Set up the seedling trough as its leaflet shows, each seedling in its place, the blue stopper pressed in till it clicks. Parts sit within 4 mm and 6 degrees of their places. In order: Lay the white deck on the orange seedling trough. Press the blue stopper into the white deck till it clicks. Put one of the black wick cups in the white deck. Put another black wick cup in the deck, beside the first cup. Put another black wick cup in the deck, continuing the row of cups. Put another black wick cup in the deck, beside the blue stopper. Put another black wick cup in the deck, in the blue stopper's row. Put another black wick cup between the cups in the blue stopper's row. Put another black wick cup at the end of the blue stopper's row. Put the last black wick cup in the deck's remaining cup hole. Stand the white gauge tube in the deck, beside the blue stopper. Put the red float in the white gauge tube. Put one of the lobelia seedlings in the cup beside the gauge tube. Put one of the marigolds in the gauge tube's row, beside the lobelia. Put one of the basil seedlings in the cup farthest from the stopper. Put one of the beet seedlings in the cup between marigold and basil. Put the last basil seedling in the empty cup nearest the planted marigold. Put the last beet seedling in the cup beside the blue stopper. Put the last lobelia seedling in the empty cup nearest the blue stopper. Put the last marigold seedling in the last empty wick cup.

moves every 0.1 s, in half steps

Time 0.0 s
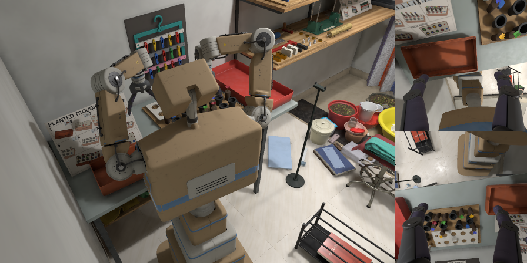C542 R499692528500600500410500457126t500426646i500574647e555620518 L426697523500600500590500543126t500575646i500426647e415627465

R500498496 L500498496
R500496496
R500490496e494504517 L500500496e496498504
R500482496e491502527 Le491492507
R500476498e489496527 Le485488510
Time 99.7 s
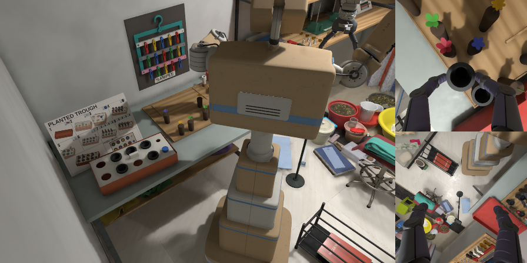C542 R643647542500600500405500531126t500426646i500574647e671579494 L525748608470595500496499600051t500533646i500466646e510647589

L472404481498490500500e462420516
L448420464498482502500e449418512
L426448448498476502500e428446506
L412478437498472500500e410476502
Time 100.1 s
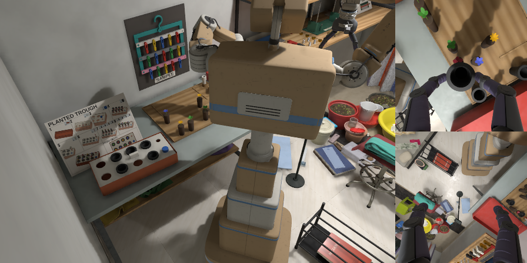C542 R643647541500600500405500531126t500426646i500574647e671579494 L516732602470595497485499599051t500533646i500466646e497632591

L408498434498468500500
L408500434498468500500
L410502430496468500500
L413502429498468500500
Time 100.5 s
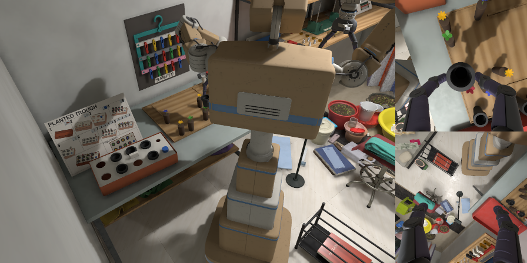C542 R642647542500600500405500531126t500426646i500574647e671579494 L499732590472595491466499594051t500533646i500466646e476632589

L413502429498468502500
L415500429498470502500
L417500429498470500500
L415502425498470500500
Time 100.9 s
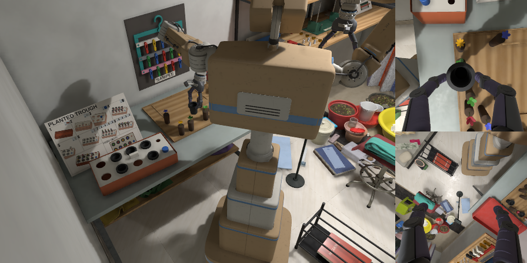C542 R642647542500600500405500531126t500426646i500574647e671579494 L479733573475595483443500582051t500533646i500466646e456634580

L419502427498470500500
L419500425500470500500
L421500422500470500500
L425502422498470500500
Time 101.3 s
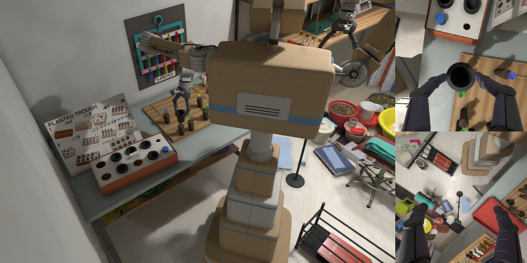C542 R642647542500600500405500531126t500426646i500574647e671579495 L462733557480595478426500568051t500533646i500466646e435637560

L426502420498468502500
L426500420500468502500e445514367
L426500420500470502500e461492372
L424500418500472502500e477470384
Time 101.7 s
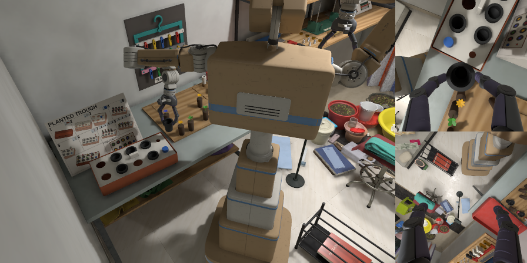C542 R642647542500600500405500531126t500426646i500574647e671579495 L446734540486595473413501549051t500533646i500466646e423639531

Re498502502 L428500418500470502500e490452396
L428498418500470502500e500448411
L428498418500470502500
L430500413500470500500
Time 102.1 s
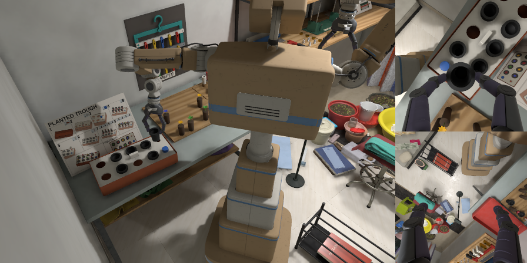C542 R642647542500600500405500531126t500426646i500574647e671579495 L430735522491595470404500528051t500533646i500466646e423629511

L434502413500470500500
L436504413500470502500e516488432
L438510416500472502500e515502440
L445516424502474502500e511510458
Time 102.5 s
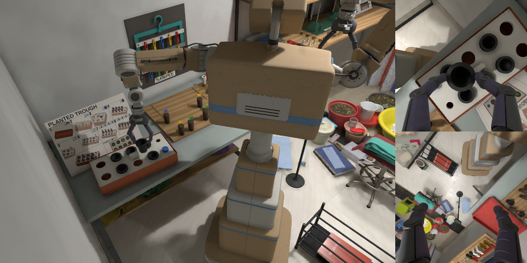C542 R642647542500600500405500531126t500426646i500574647e671579495 L418736507497595469400500509051t500533646i500466646e426626496

L461522444500482502500
L476524463500488502500
L490520483
L497512494500498500500
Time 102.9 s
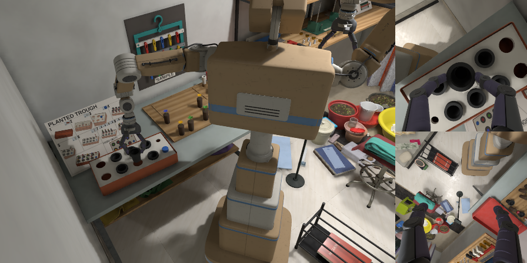C542 R642647541500600500405500531126t500426646i500574647e671579495 L410741496501595469400500496051t500533646i500466646e426629494

L502506500
hold
hold
hold
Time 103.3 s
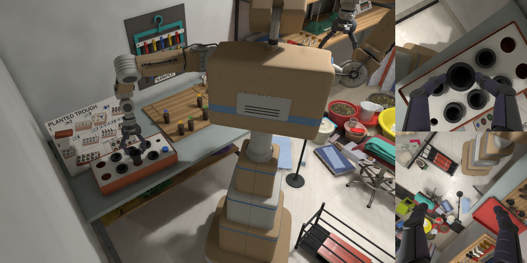C542 R642647542500600500405500531126t500426646i500574647e671579495 L410743496502595469400500496051t500533646i500466646e426630494

hold
hold
L504496500
hold
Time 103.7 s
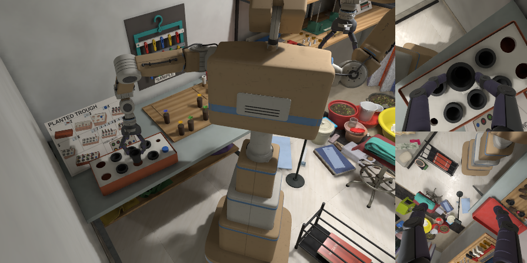C542 R642647541500600500405500531126t500426646i500574647e671579495 L410743496501595469400500496051t500533646i500466646e426630494

hold
hold
L502512498
L504528498
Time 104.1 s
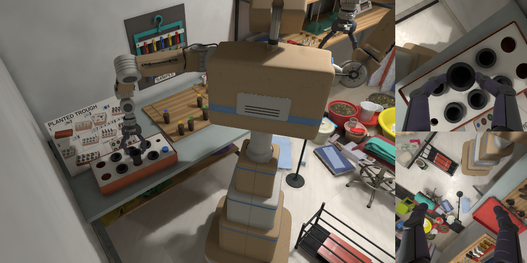C542 R642647541500600500405500531126t500426646i500574647e671579495 L411744496502595469400500496051t500533646i500466646e426631494

L502540500
L502546500
L502544498e502546500
L502536498e507544489
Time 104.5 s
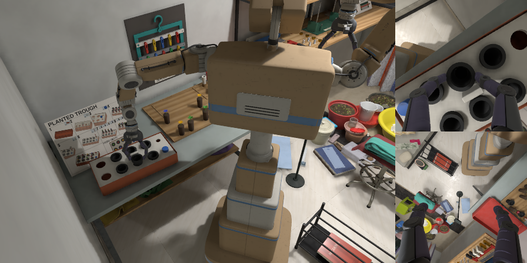C542 R642647542500600500405500531126t500426646i500574647e671579495 L411753496502595469400500496051t500533646i500466646e425640496

L502524498e507536489
L502512498t500489498i500516497e507524489
L502504500t500496499i500506499
L502502500t500501500i500499500
